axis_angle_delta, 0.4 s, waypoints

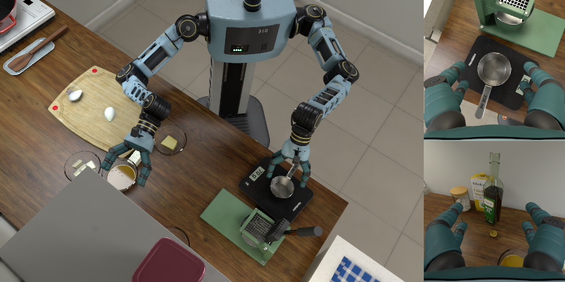R 635 -474 1079, 82 -50 -27, -51 -86 5, 100, tips 19 -58 131, 19 58 131, -19 58 131, -19 -58 131. L 655 28 985, 46 -20 -87, -41 -91 0, 92, tips 19 55 131, 19 -54 131, -19 -54 131, -19 54 131. Camera 1108 -318 2084, -48 10 -87, 13 99 4

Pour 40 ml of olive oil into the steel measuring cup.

right position: 5.3 0.3 -4.1; rotation: 0.29 0.02 -0.96 12.6; gripper: 10.0; thumb: 0.0 0.0 0.0; index: 0.0 0.0 0.0; middle: 0.0 0.0 0.0; ring: 0.0 0.0 0.0
left position: 0.0 0.1 0.0; rotation: -0.63 0.76 -0.14 0.1; gripper: 9.2; thumb: 0.0 0.0 0.0; index: 0.0 0.0 0.0; middle: 0.0 -0.1 0.0; ring: 0.0 0.0 0.0
